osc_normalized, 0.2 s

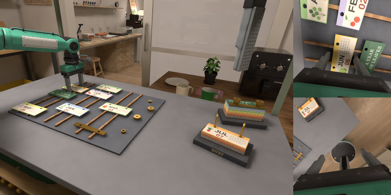R 497 -59 334, 0 0 -100, 0 -100 0, 110. L 406 779 28, 0 -1 -100, -82 -57 1, 72. Base. Camera 269 -131 387, 48 76 -43, 86 -51 4

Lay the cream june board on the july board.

[0.000, 0.000, 0.000, 0.000, 0.000, 0.000, -1.00, -0.002, -0.002, -0.003, 0.005, -0.008, 0.001, 0.16, 0.000, 0.000, 0.000]
